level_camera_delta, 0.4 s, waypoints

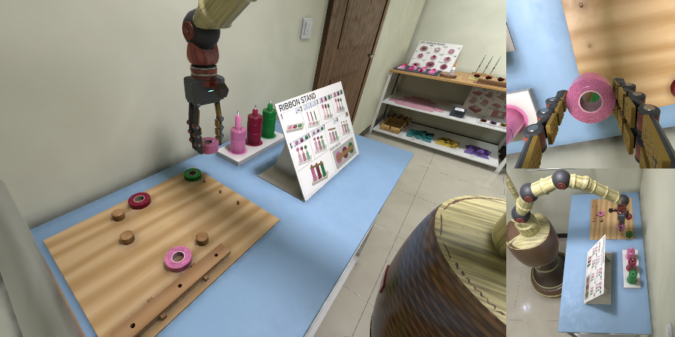R -112 324 615, 0 100 0, -76 0 -65, 56. Base. Camera 1262, 3 55 83, 100 -5 0

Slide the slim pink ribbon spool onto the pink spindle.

R556433644500500500491 B500500500
